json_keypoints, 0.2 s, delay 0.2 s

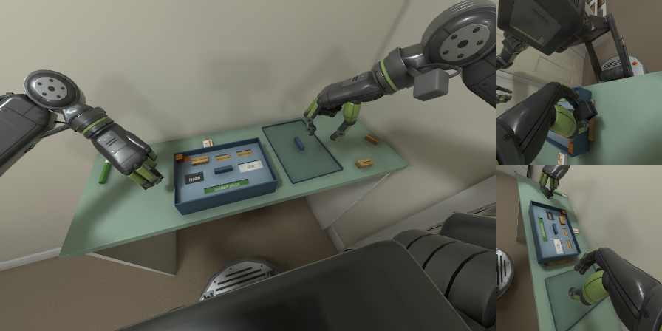R 342 -277 1001, 0 -1 -100, 70 71 -1, 35, tips 15 22 125, 24 72 125, 7 72 125, -10 40 66, -21 39 59. L 402 166 907, 13 -15 -98, 84 55 3, 28, tips 16 -26 124, 24 -70 125, 7 -70 125, -10 -43 56, -22 -42 51. Base. Head -15 52. Camera 94 -21 1263, 60 -16 -79, -27 -96 0
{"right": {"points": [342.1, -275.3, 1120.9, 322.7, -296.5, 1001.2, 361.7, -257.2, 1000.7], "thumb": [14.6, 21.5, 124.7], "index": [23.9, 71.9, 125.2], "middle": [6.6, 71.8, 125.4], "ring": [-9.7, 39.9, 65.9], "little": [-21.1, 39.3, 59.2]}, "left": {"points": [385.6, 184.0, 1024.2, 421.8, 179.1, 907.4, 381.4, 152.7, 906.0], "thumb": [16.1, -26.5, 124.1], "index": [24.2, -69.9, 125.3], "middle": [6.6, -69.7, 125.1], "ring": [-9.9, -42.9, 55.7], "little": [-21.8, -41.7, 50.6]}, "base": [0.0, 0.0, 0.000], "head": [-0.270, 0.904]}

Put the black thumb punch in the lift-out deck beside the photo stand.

{"right": {"points": [342.1, -275.5, 1121.0, 322.8, -296.5, 1001.2, 361.6, -257.4, 1000.8], "thumb": [14.5, 21.2, 124.7], "index": [23.9, 72.2, 125.2], "middle": [6.7, 71.7, 125.4], "ring": [-9.8, 39.8, 65.9], "little": [-20.9, 39.3, 59.3]}, "left": {"points": [399.4, 134.4, 1023.9, 425.5, 116.5, 906.9, 393.1, 107.8, 905.9], "thumb": [18.3, -50.6, 116.0], "index": [22.6, -57.4, 122.3], "middle": [6.0, -57.8, 121.0], "ring": [-10.0, -43.2, 55.6], "little": [-21.3, -41.3, 50.9]}, "base": [0.0, -0.1, 0.000]}
